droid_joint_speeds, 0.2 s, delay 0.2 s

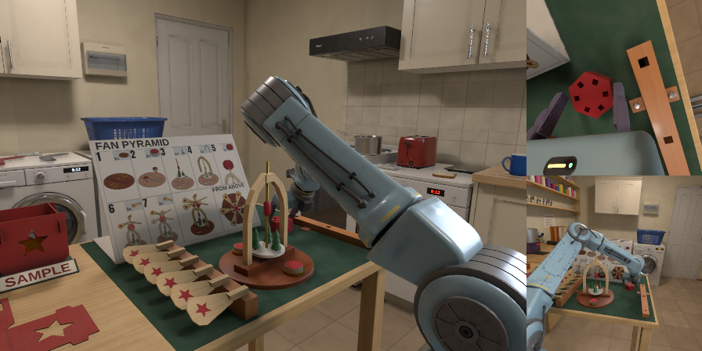R joints -3 57 -57 92 72 59 85, 640 -299 899, 50 -9 -86, -18 -98 0, 72. Torso joints 486. Camera -37 407 1208, 74 -65 -19, -66 -75 1

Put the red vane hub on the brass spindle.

[0.00, 0.02, 0.02, 0.01, 0.05, -0.03, -0.03, 0.00, 0.000]
